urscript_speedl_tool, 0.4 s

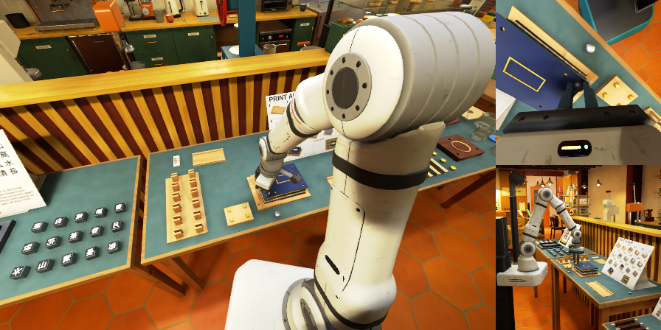R 71 601 394, 0 100 0, -49 0 -87, 19. Base. Head 9 49. Camera 667, 0 75 66, 100 0 0

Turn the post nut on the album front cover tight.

speedl(in_tool([0.001, 0.001, 0.001, 0.01, 0.00, 2.23]), a=5)
rq_move(255)
set_base([0.000, 0.000, 0.000])
set_head([0.00, 0.00])
